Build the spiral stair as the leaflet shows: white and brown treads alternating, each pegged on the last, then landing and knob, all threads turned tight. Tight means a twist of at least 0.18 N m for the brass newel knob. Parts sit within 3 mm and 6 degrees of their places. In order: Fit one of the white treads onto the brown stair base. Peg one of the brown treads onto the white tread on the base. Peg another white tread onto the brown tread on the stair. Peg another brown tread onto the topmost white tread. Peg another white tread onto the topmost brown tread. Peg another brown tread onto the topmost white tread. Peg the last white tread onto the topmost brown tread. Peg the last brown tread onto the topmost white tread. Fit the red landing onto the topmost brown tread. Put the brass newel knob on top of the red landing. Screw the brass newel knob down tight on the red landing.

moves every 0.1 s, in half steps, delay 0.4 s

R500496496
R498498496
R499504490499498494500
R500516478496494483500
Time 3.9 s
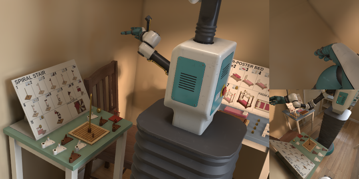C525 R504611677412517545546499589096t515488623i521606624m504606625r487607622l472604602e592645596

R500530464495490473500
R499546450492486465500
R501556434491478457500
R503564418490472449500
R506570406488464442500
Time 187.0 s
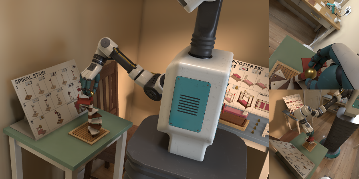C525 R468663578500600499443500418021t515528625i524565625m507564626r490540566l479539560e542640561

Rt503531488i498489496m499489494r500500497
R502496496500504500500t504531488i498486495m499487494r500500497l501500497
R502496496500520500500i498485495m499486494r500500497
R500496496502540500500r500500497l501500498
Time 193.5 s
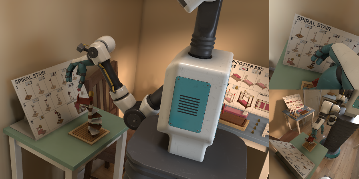C525 R451641556481596481429500570062t515508624i524585625m506585625r490540566l479540559e522655519

hold
hold
hold
hold
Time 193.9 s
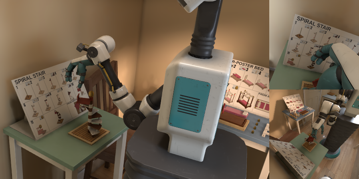C525 R451641556481596481429500570062t515508624i524585625m506585625r490540566l479540559e521654519

hold
hold
hold
hold
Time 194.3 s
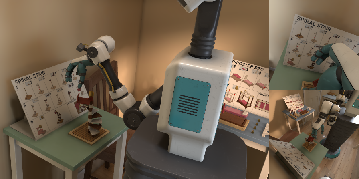C525 R451641556481596481429500570062t515508624i524585625m506585625r490540566l479540559e521654519

hold
hold
hold
hold
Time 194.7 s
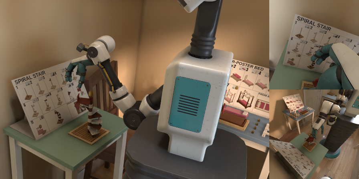C525 R451641556481596481429500570062t515508624i524585625m506585625r490540566l479540559e521654519

done
